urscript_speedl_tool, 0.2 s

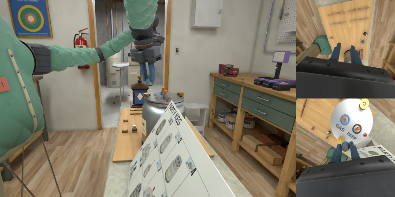R 4 106 661, 15 97 19, 79 0 -61, 25. L 16 44 1024, -1 100 0, 96 0 -28, 30. Base. Camera 1189, 0 27 96, 100 -1 0

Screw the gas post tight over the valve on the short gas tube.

speedl(in_tool([0.208, 0.036, 0.033, 0.17, 0.02, -0.64]), a=5) # right
rq_move(255) # right
speedl(in_tool([0.005, 0.003, 0.004, 0.00, 0.00, 0.00]), a=5) # left
rq_move(186) # left
set_base([0.000, 0.000, 0.00])
